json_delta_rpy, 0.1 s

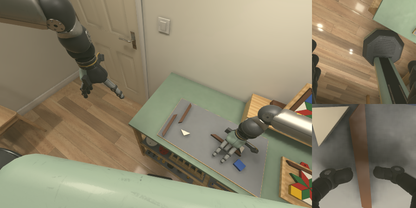R 413 -336 23, 1 1 -100, -83 56 0, 26, tips 0 -24 129, 23 103 129, 0 20 131, -23 102 129. L 427 287 321, 0 0 -100, 0 -100 0, 126, tips 0 76 145, 23 -74 147, 0 -74 147, -23 -74 147. Base. Camera 126 12 731, 57 10 -82, 17 -99 0

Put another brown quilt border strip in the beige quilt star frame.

{"right": {"grip": 0.17, "thumb": {"thumb_x": 0.0, "thumb_y": 1.4, "thumb_z": 0.0}}}
